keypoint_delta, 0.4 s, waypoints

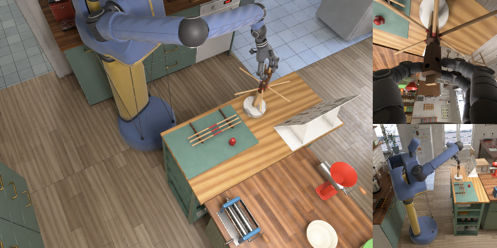R 493 1186 1023, 40 86 -32, 65 -3 76, 32, tips 0 -34 160, 15 21 159, -15 21 159. Base. Camera 2419, 2 86 50, 100 -3 0

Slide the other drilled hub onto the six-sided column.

R503505501503500506485503484t500510497i500492495m500492497 B500500500
